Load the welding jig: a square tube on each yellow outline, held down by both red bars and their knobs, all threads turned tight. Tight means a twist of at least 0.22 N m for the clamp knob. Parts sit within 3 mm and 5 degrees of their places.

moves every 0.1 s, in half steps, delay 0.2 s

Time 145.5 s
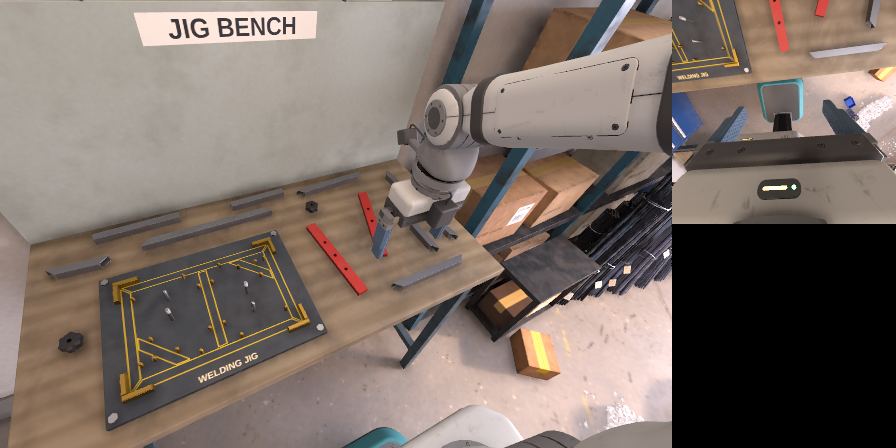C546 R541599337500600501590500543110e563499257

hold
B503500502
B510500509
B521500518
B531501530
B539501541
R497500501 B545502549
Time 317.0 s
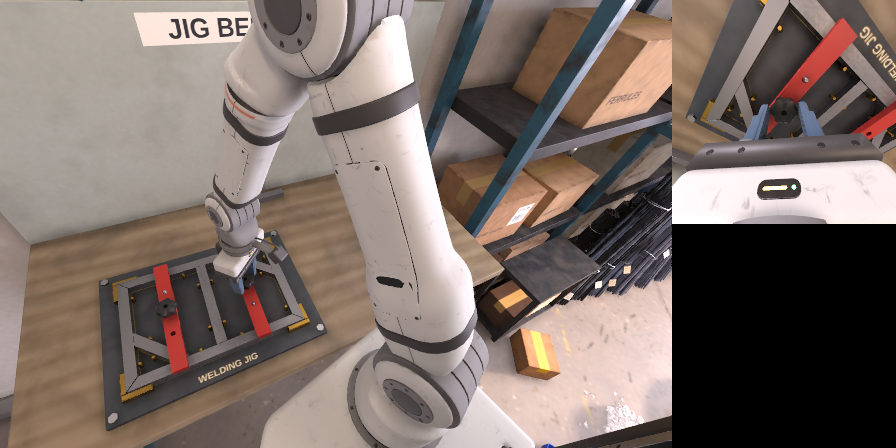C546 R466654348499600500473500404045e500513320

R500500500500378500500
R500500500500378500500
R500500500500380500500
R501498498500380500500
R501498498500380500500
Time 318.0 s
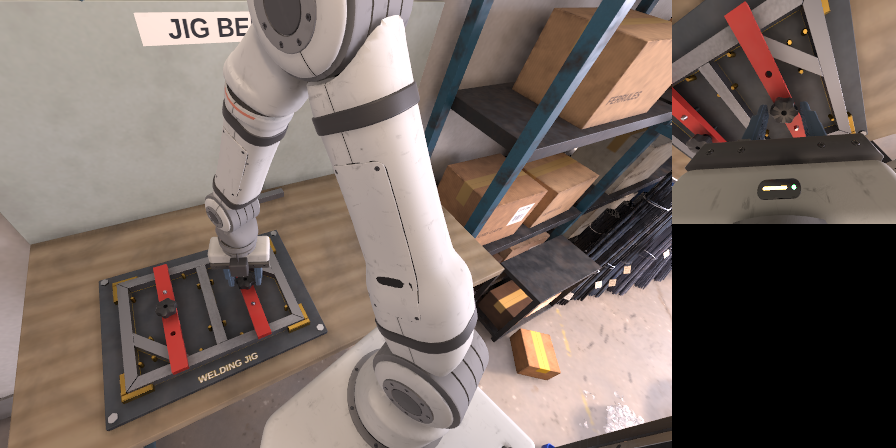C546 R466655348499600501598501522046e500513320

R500500500501378498500
R500498500500378500500
R500500500498380499500
R502500501500380500500
R500500500500380500500
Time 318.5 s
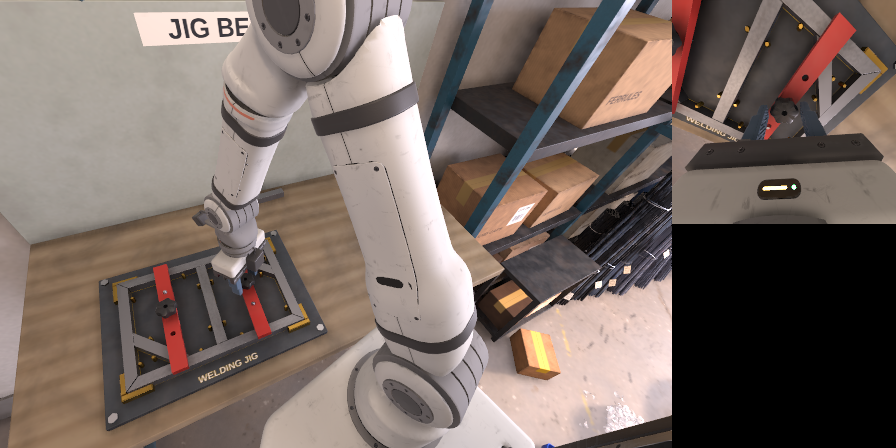C546 R466654348500600501531499595046e500513320

R500498500500380500500
R500500500500380500500
R500500500500378500500
R500500500500380500500
R500498500500380500500
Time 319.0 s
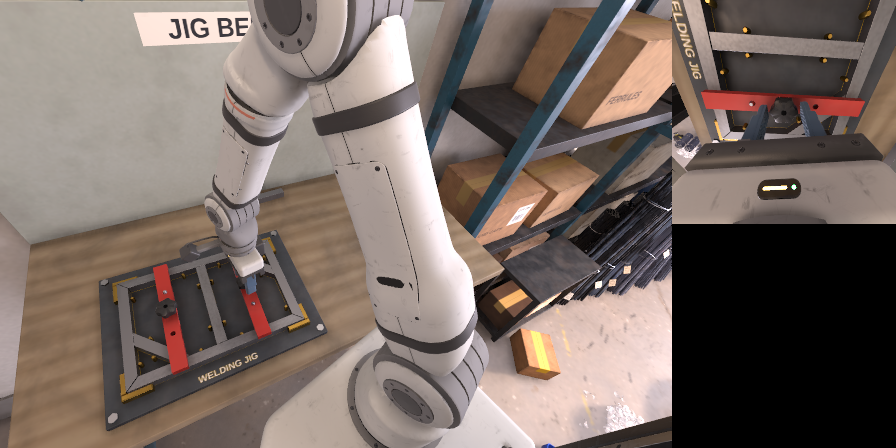C546 R466654348499600501434499575046e500513320

R500500500500380500500
R500500500500384500500
R500500500500408500500
R500500500500440500460
R501500498500484500460
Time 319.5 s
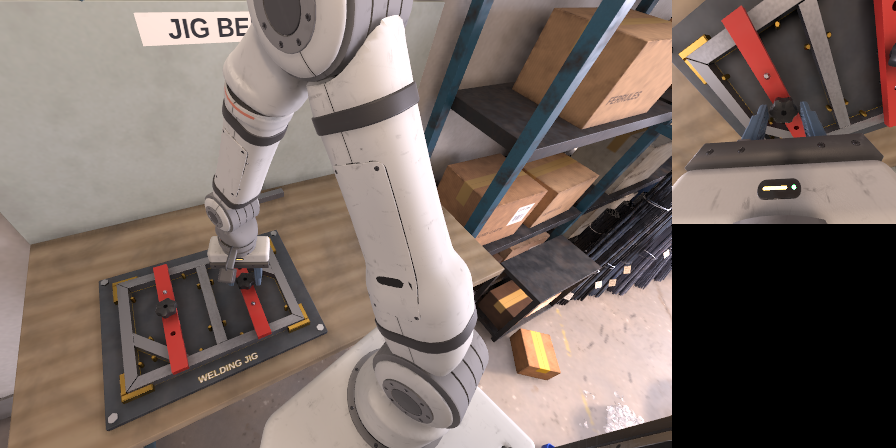C546 R466655348499600501402500482046e500513320

R501500498500524500460
R500500500500568500460
R500498500500598500490
R500498500500616500490
R500500500500618500490
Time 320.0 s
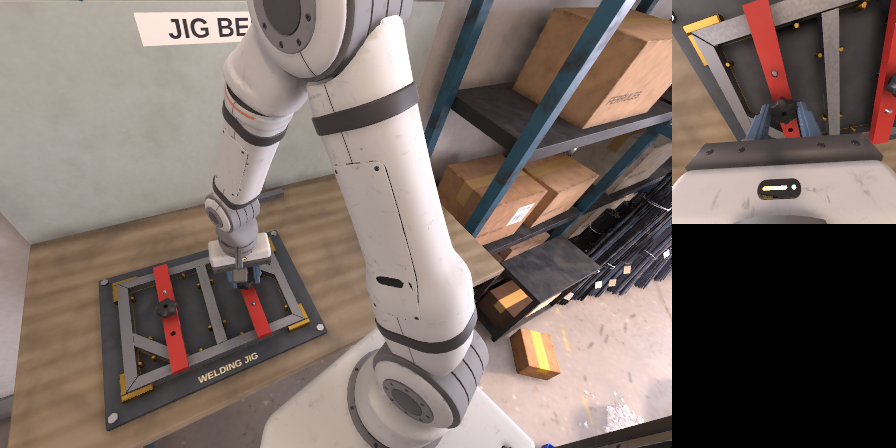C546 R466655348500600501403500477038e499513320

R500500500500620500500
R500500500500618500500
R500500500500620500500
R500500500500618500500
R500500500500620500500
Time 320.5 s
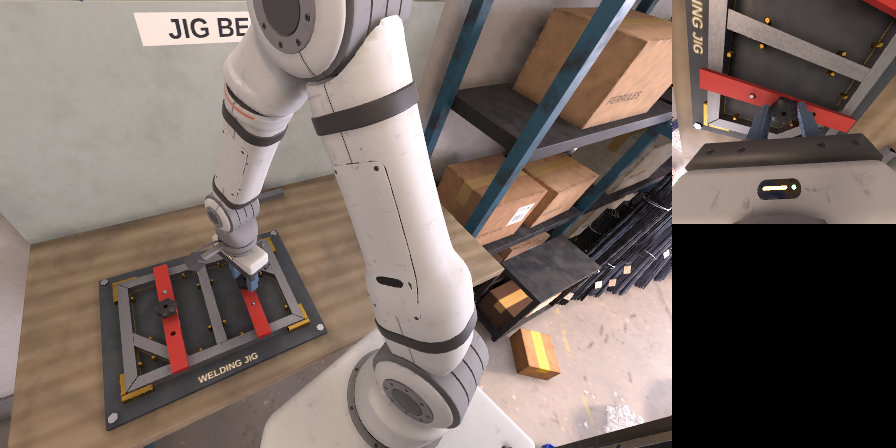C546 R466655348499600500429499570038e499513321

R500500500500618500500
R500500500500620500500
R500498500501620498500
R500498500501620498500
R500498500500618500500
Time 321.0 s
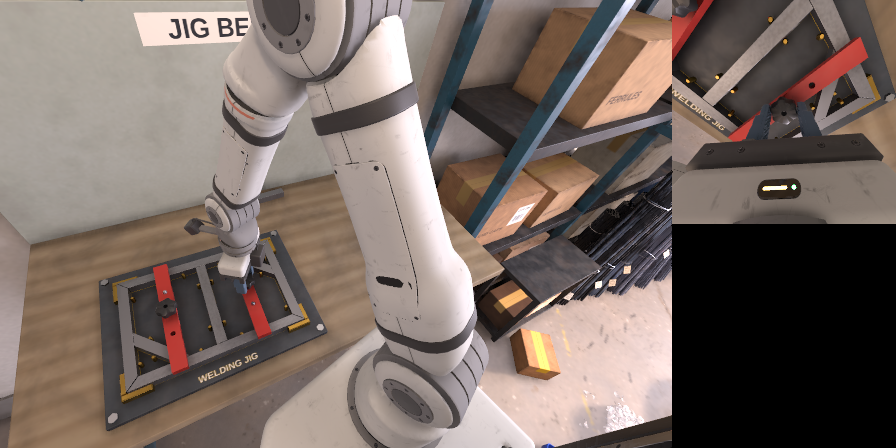C546 R466655348499600500523500597038e499514321

R500500500502618501500
R500500500502618501500
R500500500500620500500
R500500500500620500500
R500500500500618500500
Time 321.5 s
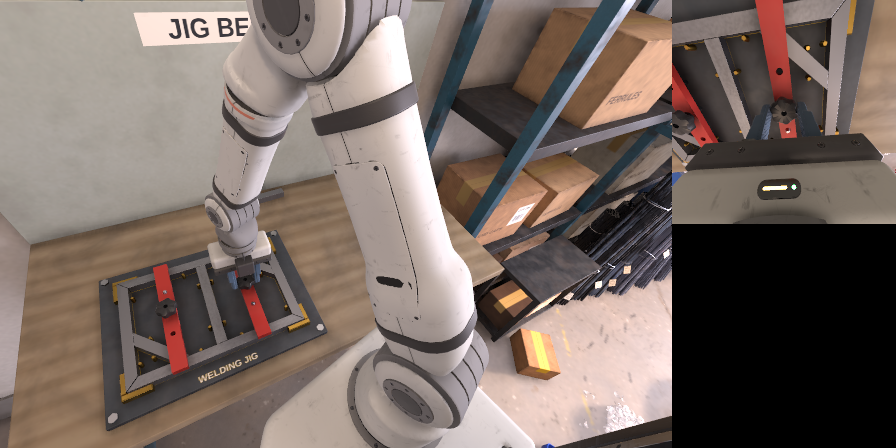C546 R466655348500600500591500541038e499514321

R500500500500618500500
R500500500501620498500
R500500500501620498500
R500500500500618500500
R500500500500618500500
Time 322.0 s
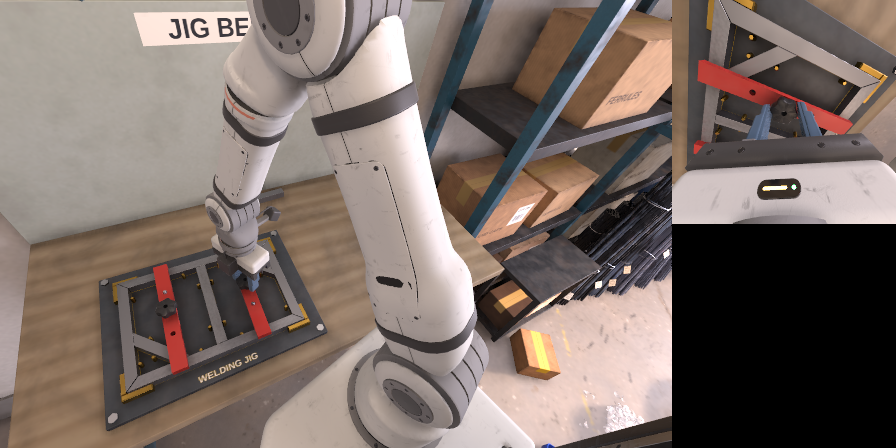C546 R466655348500600500576501435038e499514321

R500500500500620500500
R500500500500616500500
R500500500500596500500
R500500500500572500500
R500500500500540500500
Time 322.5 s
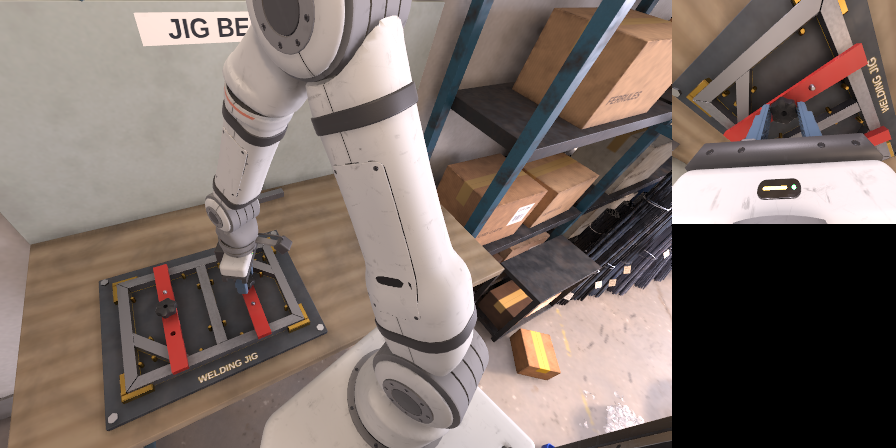C546 R466655348500600500485500401038e499514321

R500500500500516500500
hold
hold
R500500500500504500510
hold
R500500500500502500500
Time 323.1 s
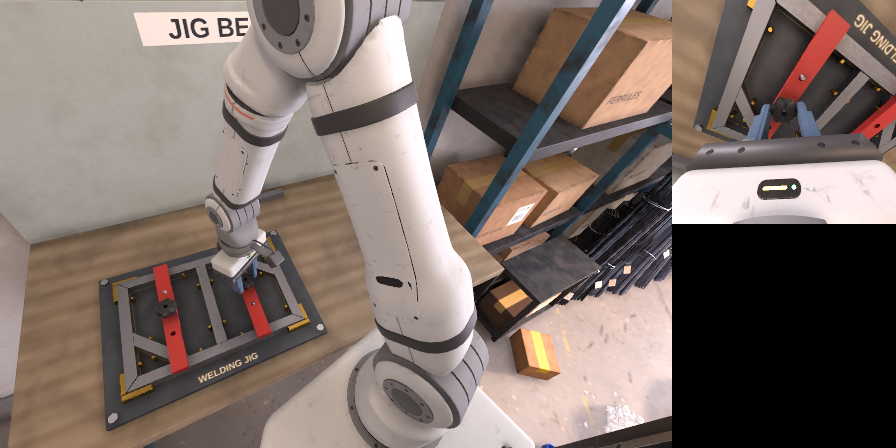C546 R466655348500600500455500411037e499514321

hold
R500498500
hold
hold
hold
R500476500
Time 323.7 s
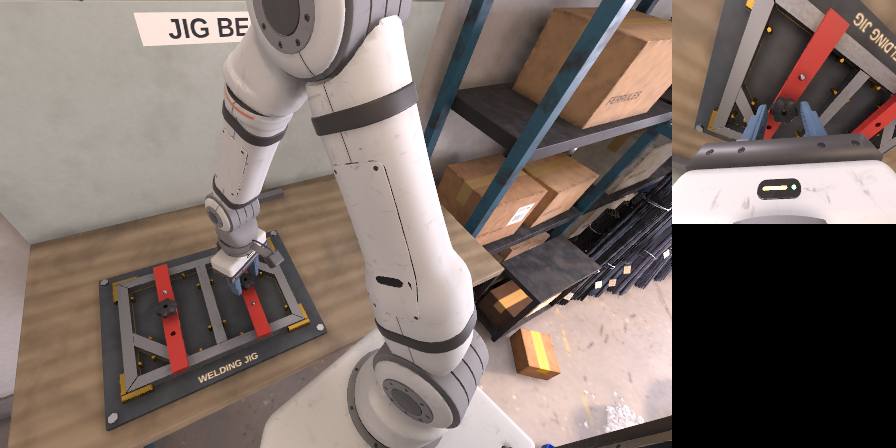C546 R466655348500600500453500412047e499514321

R501448498
R505416496
R514398490
R524396480
R534408472
R534434472
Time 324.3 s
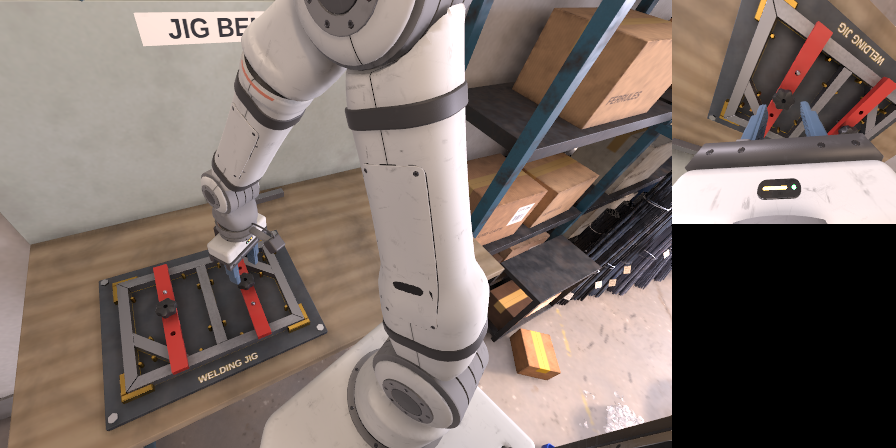C546 R467640347499600500453500412047e510507312

R526456478
R514480490
R505492496
hold
hold
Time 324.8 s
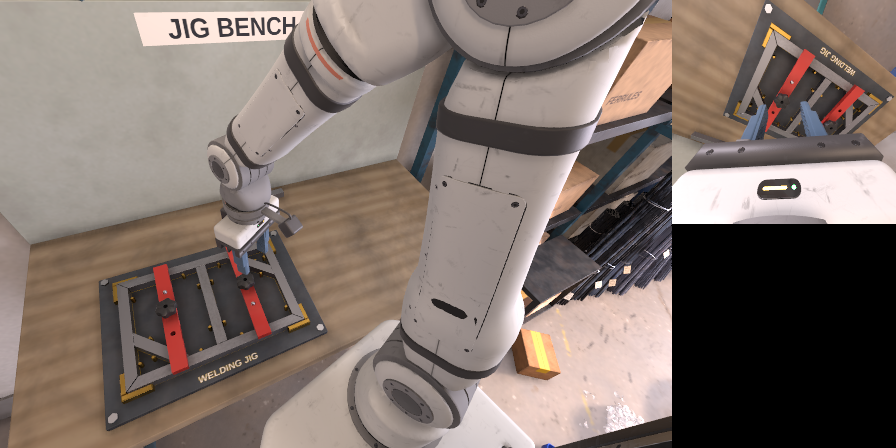C546 R474625341499600500453500412047e525500299

hold
hold
hold
hold
hold
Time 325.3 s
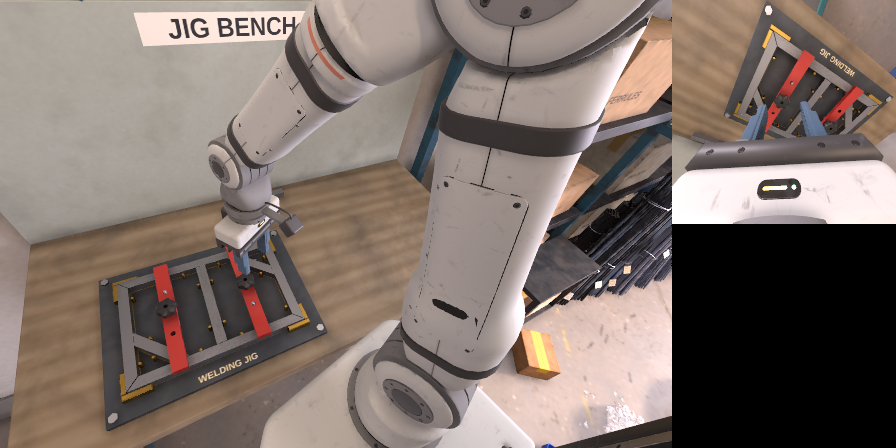C546 R474625341499600500453500412047e525500299

hold
hold
hold
hold
hold
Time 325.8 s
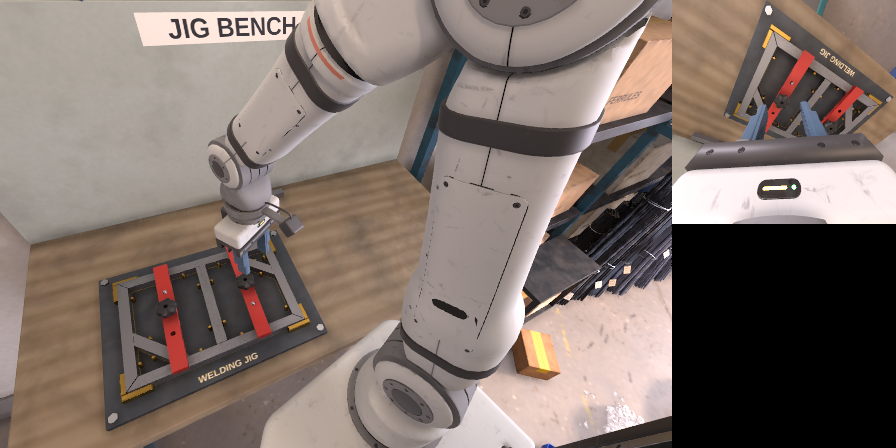C546 R474625341500600500453500412047e525500299

done
